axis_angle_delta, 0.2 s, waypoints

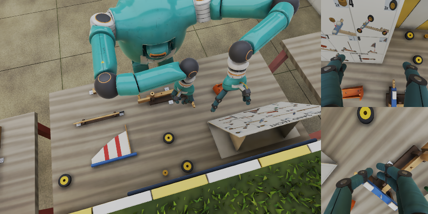R 431 32 906, 10 -6 -99, -70 -72 -2, 7, tips 0 -12 145, 12 12 146, -12 12 146. L 543 200 1006, 42 0 -91, 0 -100 0, 126, tips 0 75 145, 12 -74 147, -12 -74 147. Base. Camera 769 -159 1715, -38 10 -92, 26 96 0

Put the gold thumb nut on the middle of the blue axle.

right position: 4.6 -2.3 -0.2; rotation: 0.06 -0.20 -0.98 16.8; gripper: 0.5; thumb: 0.0 -0.1 0.0; index: 0.0 0.0 0.0; middle: 0.0 -0.1 0.0
left position: 0.0 0.0 0.0
base: 0.0 0.0 0.0
